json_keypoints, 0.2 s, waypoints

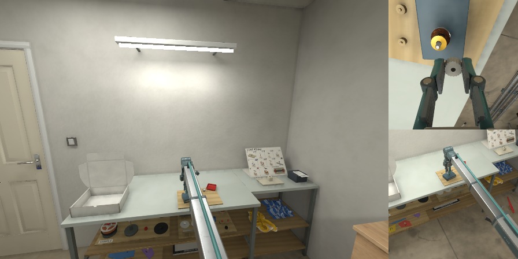R 1041 -98 106, 1 0 -100, -99 -14 -1, 24. Base. Camera 44 143 765, 94 -29 -18, -29 -96 0
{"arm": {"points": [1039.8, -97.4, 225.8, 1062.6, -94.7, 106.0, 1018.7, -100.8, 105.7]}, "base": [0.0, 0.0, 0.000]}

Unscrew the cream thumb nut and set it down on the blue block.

{"arm": {"points": [1038.5, -94.1, 195.1, 1049.1, -92.9, 75.2, 1029.3, -95.7, 75.1]}, "base": [0.0, 0.3, 0.000]}
